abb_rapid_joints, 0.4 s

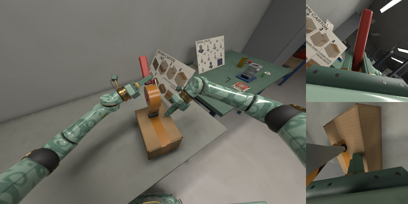R joints 74 39 -77 87 -94 81 -3, 487 -99 128, -19 62 -76, 23 -72 -65, 0. L joints 46 25 -46 94 -39 19 -64, 577 -6 301, 46 -84 29, -77 -22 60, 22. Torso joints 313. Base. Head -3 46. Camera 155 -4 570, 70 -4 -72, -5 -100 0
T_ROB_R: MoveAbsJ [73.8,39.4,-76.7,87.5,-94.2,81.4,-2.6], vmax, fine, tool0;
T_ROB_R: g_MoveTo 0.0;
T_ROB_L: MoveAbsJ [45.7,25.0,-46.0,94.3,-38.8,18.7,-63.7], vmax, fine, tool0;
T_ROB_L: g_MoveTo 21.8;
Set_torso [312.8];
Set_base [0.0,0.0,0.0];
Set_head [-3.1,45.9];

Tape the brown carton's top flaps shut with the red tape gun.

T_ROB_R: MoveAbsJ [73.5,38.9,-77.3,87.0,-94.8,81.2,-2.4], vmax, fine, tool0;
T_ROB_L: MoveAbsJ [49.1,22.5,-44.8,84.2,-38.3,24.7,-64.2], vmax, fine, tool0;
T_ROB_L: g_MoveTo 0.0;
